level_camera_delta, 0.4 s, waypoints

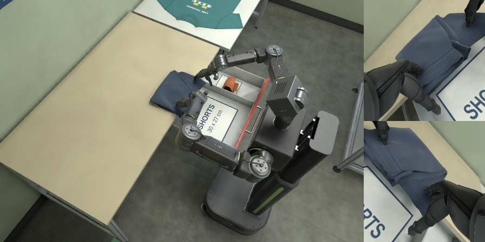R 193 1315 1063, 12 99 -9, -95 14 29, 81, tips 13 -10 103, 18 89 104, 3 90 105, -11 90 102, -23 87 86. L 91 1310 873, 14 99 -4, 81 -14 -57, 81, tips 13 11 103, 17 -89 104, 3 -90 105, -11 -90 102, -23 -87 86. Base. Camera 2158, 4 86 52, 100 -5 0

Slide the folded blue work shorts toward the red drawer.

R499493501502500507500t500500500i500499500m499500501r500501499l500501499 L500492500505500506500t500500500i501500500m501500500r500500500l499499499 B500500500
